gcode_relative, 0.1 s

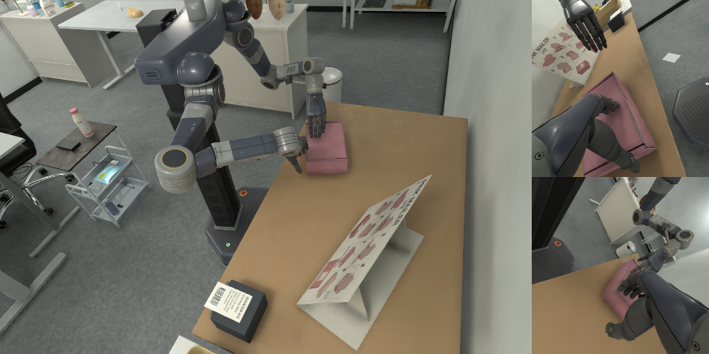R 347 -215 930, 24 9 -97, -23 97 3, 62, tips 15 8 124, 21 86 126, 4 85 125, -12 86 121, -28 88 109. L 373 64 870, -2 6 -100, -12 99 6, 96, tips 15 12 123, 21 -105 125, 4 -107 125, -13 -107 121, -28 -104 102. Base. Camera 478 -989 1694, -22 66 -72, 98 18 -13

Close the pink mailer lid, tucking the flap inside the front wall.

T1 G91 G1 X0.0 Y0.0 Z0.0 A0.0 B0.0 C0.0 S61.9
T2 G91 G1 X-0.6 Y8.0 Z13.6 A-0.3 B-0.1 C0.5 S96.0
